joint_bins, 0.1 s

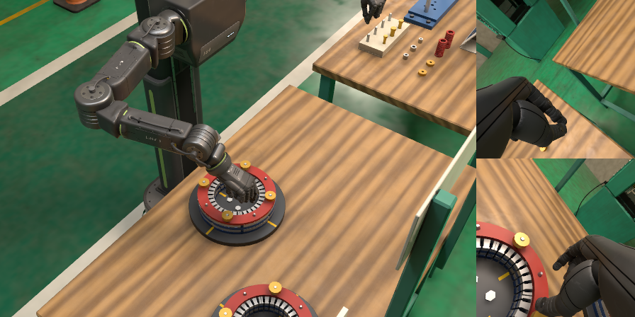R joints 82 82 -85 100 90 -51 -2, 516 -403 126, 0 0 -100, 94 33 0, 28, tips 13 12 105, 13 67 106, 5 37 62, -9 34 56, -18 33 50. L joints 142 88 -126 118 91 -68 14, 452 357 239, 1 0 -100, -95 30 -1, 0, tips 12 -33 103, 16 -42 105, 5 -37 57, -8 -34 51, -18 -34 46. Torso joints 713. Base. Camera 1040 -1088 1172, -42 54 -72, 79 61 -1

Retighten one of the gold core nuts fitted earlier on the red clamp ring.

127 117 131 120 140 122 105 87 128 128 128 128 128 128 128 128 128 128 128 128 128 128 128 128 128 128 128 128 128 128 0 128 128 128 128 128 128 128 128 128 128 128 128 128 128 128 128 128 128 128
